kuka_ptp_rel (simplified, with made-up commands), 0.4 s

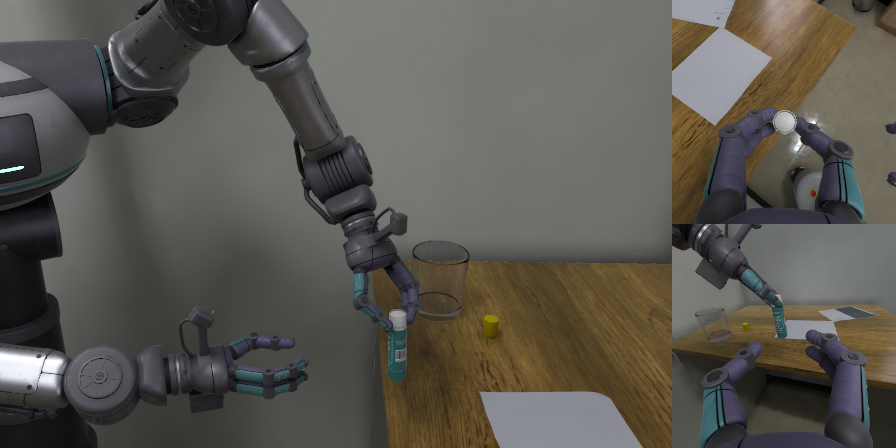R joints 48 -9 101 54 -4 -17 -41, 351 225 898, 24 97 0, 97 -24 0, 36, tips 0 -24 96, 8 23 97, -8 23 97. L joints 125 5 -36 117 129 -48 -51, 365 340 914, 67 2 -74, 2 -100 0, 12, tips 0 12 96, 8 -10 96, -8 -11 97. Torso joints 330. Camera 820 -6 1257, -79 47 -39, 51 86 1

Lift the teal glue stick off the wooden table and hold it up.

R: GRIP(36.0)
L: PTP_REL {A1 5.20, A2 -9.69, A3 6.01, A4 10.24, A5 0.40, A6 -3.56, A7 -5.77}
L: GRIP(0.0)
